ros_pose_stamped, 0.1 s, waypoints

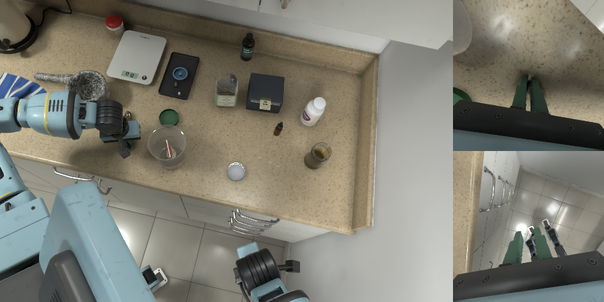R 415 -58 128, 7 -1 -100, -26 -96 -1, 22. L 308 480 14, 3 5 -100, -90 43 0, 8. Base. Camera 323 0 962, 24 28 -93, 84 -55 5
right_pose: {position: {x: 0.4148, y: -0.0583, z: 0.1280}, orientation: {x: 0.990, y: -0.133, z: 0.035, w: 0.002}}
right_gripper: {position: 0.0217}
left_pose: {position: {x: 0.3083, y: 0.4804, z: 0.0139}, orientation: {x: -0.535, y: 0.844, z: 0.014, w: 0.027}}
left_gripper: {position: 0.0084}
base: {forward: 0.0000, left: 0.0000, turn_left: 0.000}

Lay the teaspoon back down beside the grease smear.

right_pose: {position: {x: 0.4145, y: -0.0584, z: 0.1277}, orientation: {x: 0.991, y: -0.131, z: 0.037, w: 0.002}}
left_pose: {position: {x: 0.3094, y: 0.4805, z: 0.0136}, orientation: {x: -0.535, y: 0.844, z: 0.014, w: 0.027}}
left_gripper: {position: 0.0058}
base: {forward: 0.0001, left: -0.0001, turn_left: 0.000}
